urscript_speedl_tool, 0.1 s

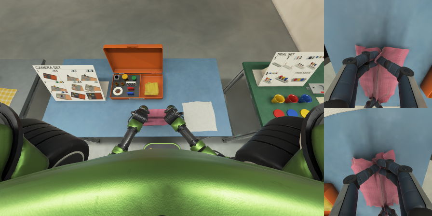R 63 916 282, 0 100 0, -5 0 -100, 0, tips 0 -5 143, 12 7 145, -12 7 145. L -127 915 280, 0 100 0, 3 0 100, 0, tips 0 6 142, 12 -7 144, -12 -7 145. Base. Head 0 69. Camera 953, 0 93 36, 100 0 0

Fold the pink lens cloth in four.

speedl(in_tool([0.009, -0.025, -0.075, 0.19, 0.07, -0.03]), a=5) # right
rq_move(255) # right
set_thumb([0.000, 0.000, 0.000]) # right
set_index([0.000, 0.000, 0.000]) # right
set_middle([0.000, 0.000, 0.000]) # right
speedl(in_tool([0.001, 0.024, -0.074, -0.18, 0.00, -0.06]), a=5) # left
rq_move(254) # left
set_thumb([0.000, 0.000, 0.000]) # left
set_index([0.000, 0.000, 0.000]) # left
set_middle([0.000, 0.000, 0.000]) # left
set_base([0.000, 0.000, 0.00])
set_head([0.00, 0.00])
